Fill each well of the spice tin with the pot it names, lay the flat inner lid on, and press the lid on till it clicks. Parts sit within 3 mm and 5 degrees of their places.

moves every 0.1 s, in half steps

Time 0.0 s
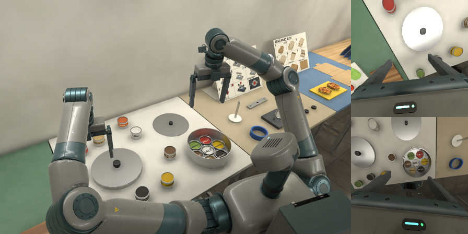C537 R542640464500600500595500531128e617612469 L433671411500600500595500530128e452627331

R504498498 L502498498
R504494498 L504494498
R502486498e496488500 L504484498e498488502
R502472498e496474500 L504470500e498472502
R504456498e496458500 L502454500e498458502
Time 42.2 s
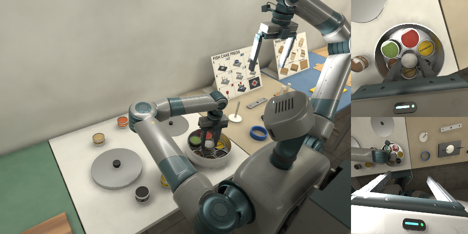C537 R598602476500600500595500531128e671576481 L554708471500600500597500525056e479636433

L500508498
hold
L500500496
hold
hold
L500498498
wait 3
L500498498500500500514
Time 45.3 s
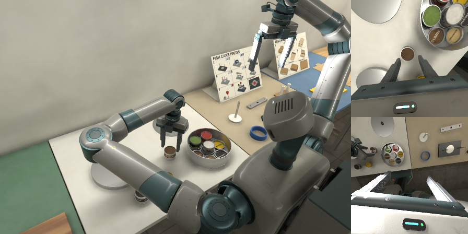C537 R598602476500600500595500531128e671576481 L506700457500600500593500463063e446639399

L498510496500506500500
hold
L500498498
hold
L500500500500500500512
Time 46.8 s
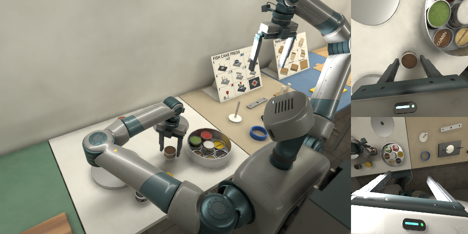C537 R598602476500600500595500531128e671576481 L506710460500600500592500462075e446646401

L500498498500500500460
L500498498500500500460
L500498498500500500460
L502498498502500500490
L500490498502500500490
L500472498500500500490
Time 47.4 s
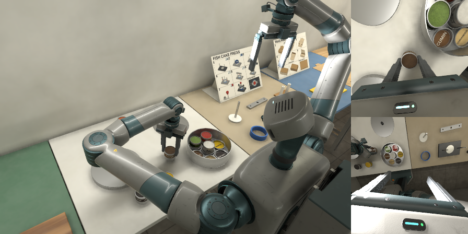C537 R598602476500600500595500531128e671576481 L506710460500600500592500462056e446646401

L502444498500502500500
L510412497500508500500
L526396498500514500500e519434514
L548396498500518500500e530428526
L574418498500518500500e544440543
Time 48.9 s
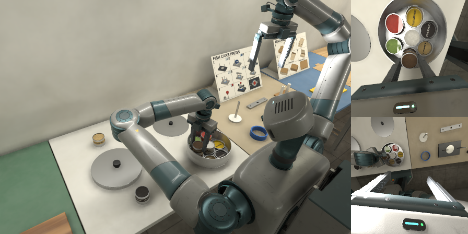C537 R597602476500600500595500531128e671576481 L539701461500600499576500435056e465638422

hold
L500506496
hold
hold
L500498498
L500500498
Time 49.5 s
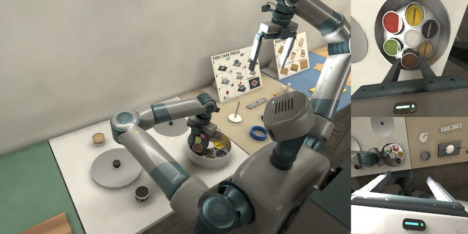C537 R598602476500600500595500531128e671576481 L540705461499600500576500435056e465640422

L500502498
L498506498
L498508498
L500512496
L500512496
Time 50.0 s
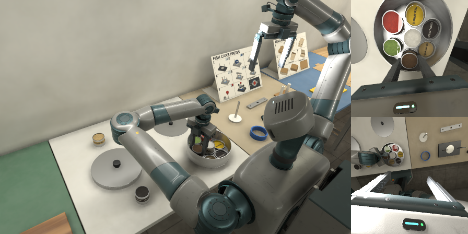C537 R598602476500600500595500531128e671576481 L539706461499600499576500435056e464642422

L500512496
L500510498
L500506498
hold
hold
L500500498502500500514
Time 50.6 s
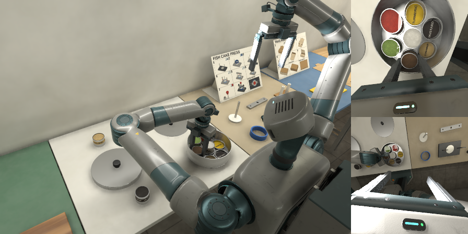C537 R598602476500600500595500531128e671576481 L539709461500600500576500435056e464643422

L500500498502500500507
hold
L500498496500500500500
L500490496
L500472498
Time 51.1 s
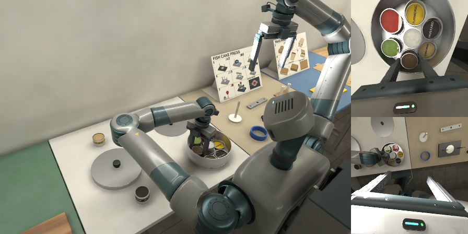C537 R598602476500600500595500531128e671576481 L539709461500600500576500435063e464643422

L498448496
L495426492
L489422485
L480436476500502500500
L465460459e467472461
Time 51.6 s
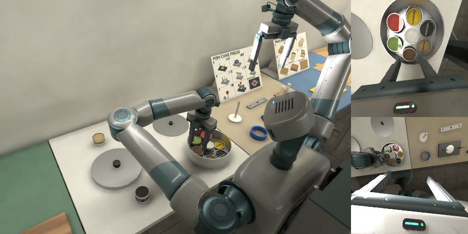C537 R598602476500600500595500531128e671576481 L538695459500600500576500435063e463635420

L447480436
L431492419
L422498410
L418498406
L418498404498502500500
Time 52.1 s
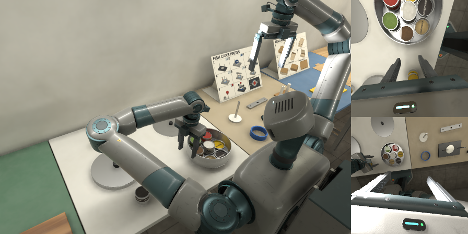C537 R598602476500600500595500531128e671576481 L523692442500600501575501434063e449633402

L420500404
L422502406
L429512417
L444526432498502500500
L462538455
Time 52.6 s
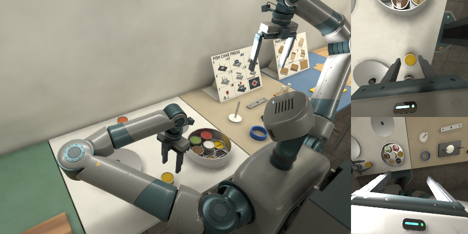C537 R598602475500600500595500531128e671576481 L507695423500600500575500433063e436638378

L482542475
L493534491
hold
hold
hold
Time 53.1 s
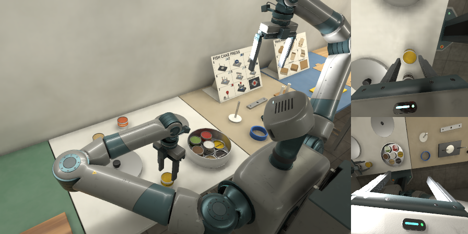C537 R598602476500600500595500531128e671576481 L504701420500600500574500433063e434643374

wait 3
L502500500
hold
hold
L502498498
hold
hold
L502518498500500500511
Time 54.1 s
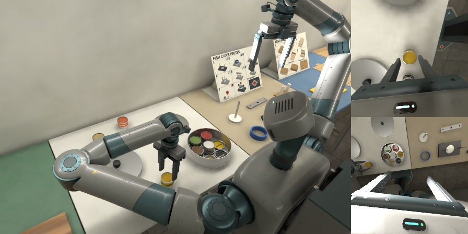C537 R598602476500600500595500531128e671576481 L504701420500600500574500433063e434643374

L502536498
L500548498
L500544498
L500530498
hold
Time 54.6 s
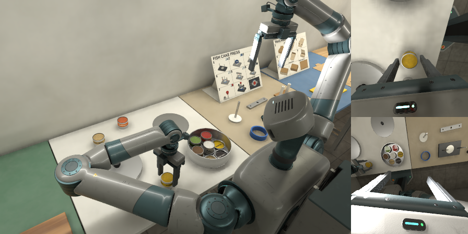C537 R597602476500600500595500531128e671576481 L504710420500600499574499433074e434649374

hold
hold
L500498498502500500460
L500498498502500500460
L500498498500500500460
L502498498500500500490
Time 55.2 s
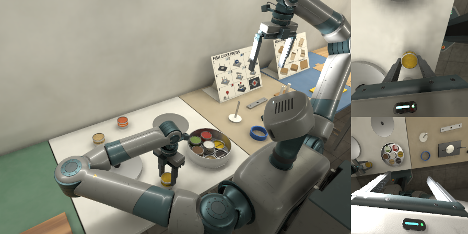C537 R598602475500600500595500531128e671576481 L504710420500600500574500433056e434649374

L502496500500500502490
L502480500500500502490
L502462502
L513440509500504500500
L528428522500510500500e515446537
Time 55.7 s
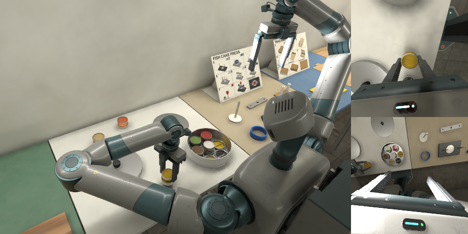C537 R597602475500600500595500531128e671576481 L505703421500600500573500432056e434645376

L550428542500512500500e530440568
L567438561500514500500
L582454574500514500500
L591468579500514500500
L593480583502514498500
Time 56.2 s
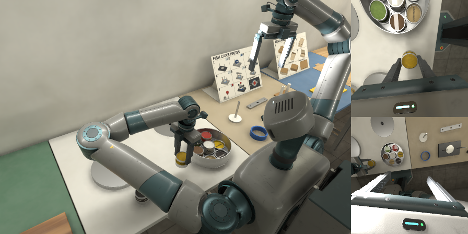C537 R598602476500600500595500531128e671576481 L522692436499600499566500424056e445634397

L593486583502514498500
L593492583502514498500
L595496583502512500500
L595498585502512500500
L593498585502514500500
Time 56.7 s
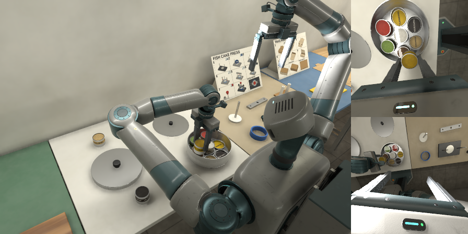C537 R598602476500600500595500531128e671576481 L543691456499600499557499418056e464632420

L593498585502514500500
L591498583504514500500
L589498581504514500500
L585500577504514500500
L572508566502514500500e578504542
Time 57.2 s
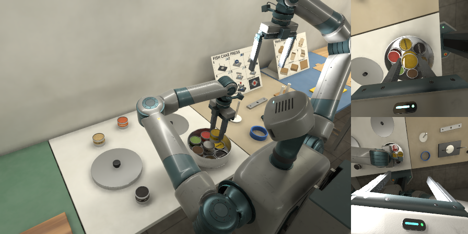C537 R598602476500600500595500531128e671576481 L563691475499600499548499412056e486632436

L554518550502512498500
L533542531502512498500
L517562517502510498500
L504566506502506500500
L500552500
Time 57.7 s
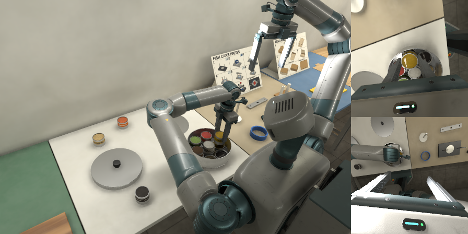C537 R598602476500600500595500531128e671576481 L569702481500600499541500409056e494638441

L500530498
hold
hold
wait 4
L498496496
hold
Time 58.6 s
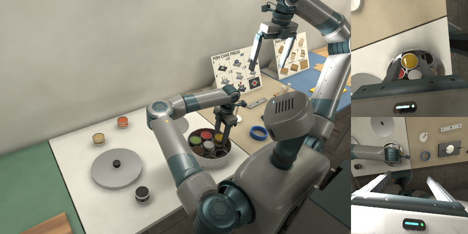C537 R598602476500600500595500531128e671576481 L569705481500600500541500409056e494641442

hold
hold
L500498496
L500502496
L500504496
L500508498
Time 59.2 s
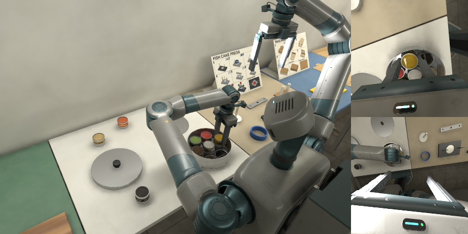C537 R598602476500600500595500531128e671576481 L569705480500600500541500409056e494641441

L500510498
L500512498
L500512496
L500512496
L500508498
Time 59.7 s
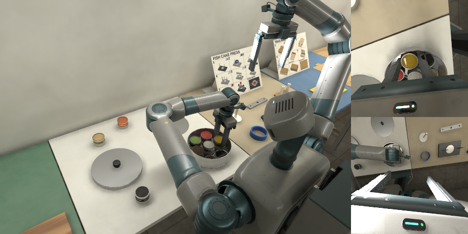C537 R598602476500600500595500531128e671576481 L569709480500600500541500409056e494643442

hold
hold
L500500498500500500515
L500500498500500500507
hold
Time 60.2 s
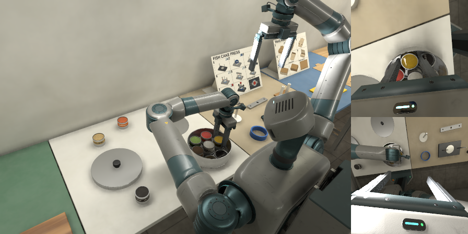C537 R598602476500600500595500531128e671576481 L569709481500600500541500409063e494644442

hold
L500494496
L500476496
L496456496
L484444497502498500500
L464446497500496500500
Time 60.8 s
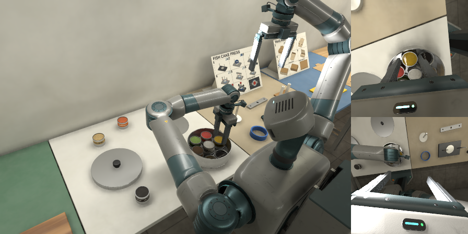C537 R598602476500600500595500531128e671576481 L568703481500600500541500409063e493640441

L428462498500492500500e445476470
L395478496500488500500
L373490496500486500500
L367496497500486500500
L365498497500486500500
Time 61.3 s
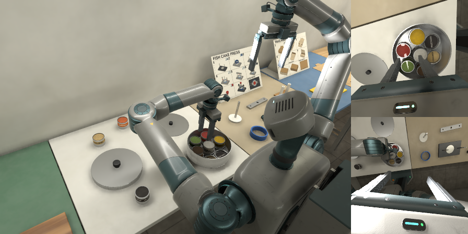C537 R597602476500600500595500531128e671576481 L546698480500600500549500413063e476638431

L365498497500486502500
L365498495500486502500
L365498495500486502500
L363498497500484500500e435502435
L363498497500484500500
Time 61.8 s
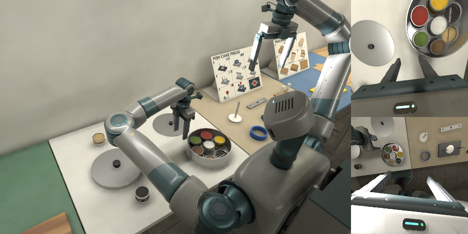C537 R598602476500600500595500531128e671576481 L519698480500600500557500418063e459640417

L363498497500484500500
L365498497500486502500
L365498497500486502500
L363498497500486502500
L363498495500486502500
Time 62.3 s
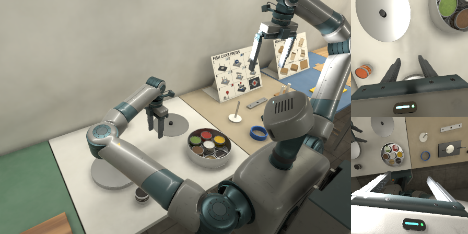C537 R598602476500600500595500531128e671576481 L485698480500600500568500426063e448641404

L365498495500486502500e475498462
L365500497500486502500
L365498497500484502500
L365498497500484502500
L363500497502486502500
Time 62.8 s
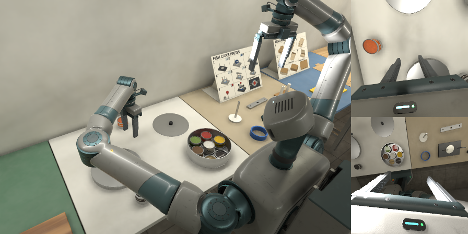C537 R598602476500600500595500531128e671576481 L454698479500600499576499435063e443641396

L365502497502486502500
L367502497500486502500
L373504498500486502500e511496517
L387506497500486502500
L414510499502488502500
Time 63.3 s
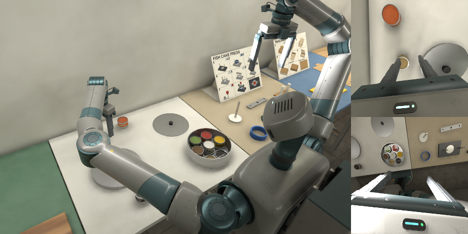C537 R598602476500600500595500531128e671577481 L425699479501600499582499443063e444642397

L442510499502490502500
L470508498
hold
hold
hold
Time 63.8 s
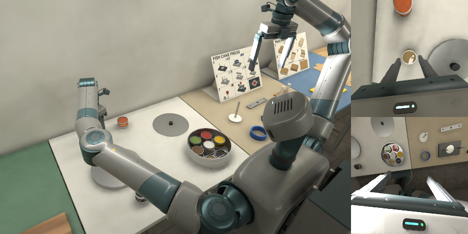C537 R598602476500600500595500531128e671576481 L417701479501600500585500447063e445642399

hold
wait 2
L502498500
L504498500
hold
hold
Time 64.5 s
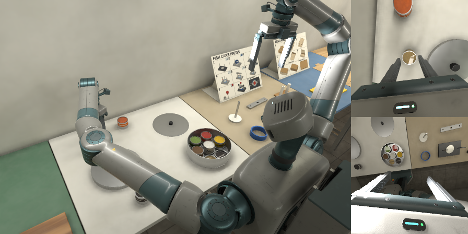C537 R598602476500600500595500531128e671576481 L417701479500600500585500447063e445642399

hold
L500502498500500500511
L500518498
L502536498
L502546496
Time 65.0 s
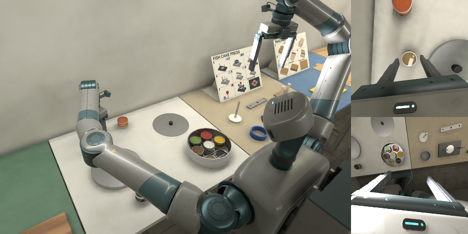C537 R598602476500600500595500531128e671576481 L417705479500600500585500447074e445644399

L500542498
L500528498
hold
hold
hold
L502498498500500500460
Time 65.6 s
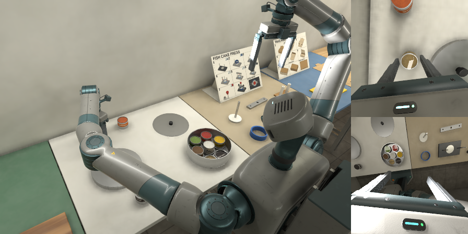C537 R598602476500600500595500531128e671576481 L417710479500600500585500447074e444648398

L502498498500500500460
L502498498500500500460
L502498498500500502490
L502496498500500502490
L502480496500500500490
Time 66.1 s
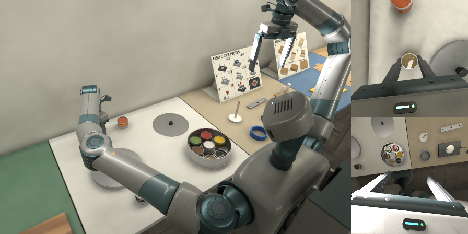C537 R598602476500600500595500531128e671576481 L417710479500600500585500447056e444648398

L508458495
L524430494500494500500
L545416488500488500500e497456488
L573416484500482500500e492458479
L597428478500480500500e490462471
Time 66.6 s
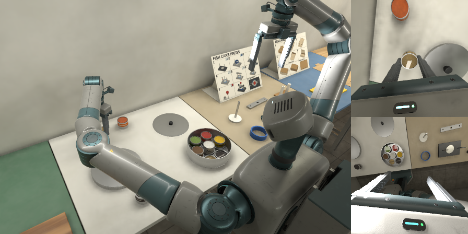C537 R597602476500600500595500531128e671576481 L422698478499600500587501451056e443640395

L616448474500480498500
L626464472500482498500
L630478473500482496500
L632486471498482498500
L632494471498480498500e502494504
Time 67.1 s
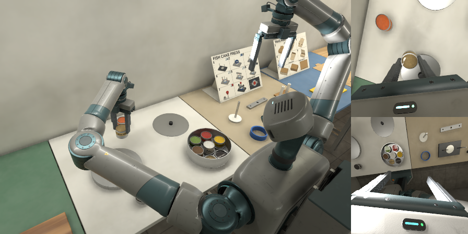C537 R598602476500600500595500531128e671576481 L451689473499600501594501466056e441637389

L634496471498482498500e505494508
L634498471500482496500e509492517
L634498473500482496500e514492525
L634500473500480498500e519492533
L634500473500480498500e523488538
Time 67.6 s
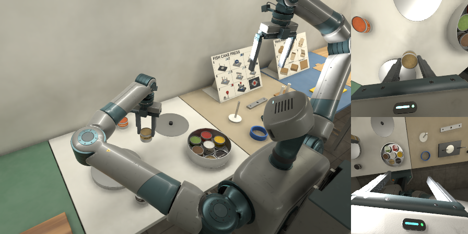C537 R598602476500600500595500531128e671576481 L481688467499600500598501480056e443634393

L634498471500482498500
L634498471500482498500
L634498471498482498500
L634500473498480498500
L634500473500480498500
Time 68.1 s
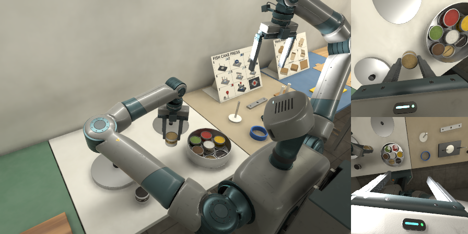C537 R598602476500600500595500531128e671576481 L510688462499600500600501494056e450630404

L634498473500482498500
L632498471500482498500
L630498471500482498500e567474565
L626498472500482498500e571472562
L618500474500482498500e573474558
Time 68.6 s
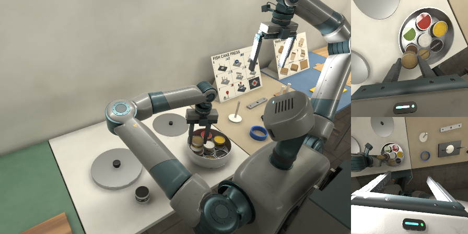C537 R598602476500600500595500531128e671576481 L540688456499600500600501509056e465624418

L599510478500480498500
L573524482500480498500
L543550488500482498500
L523574492500486498500
L510574495
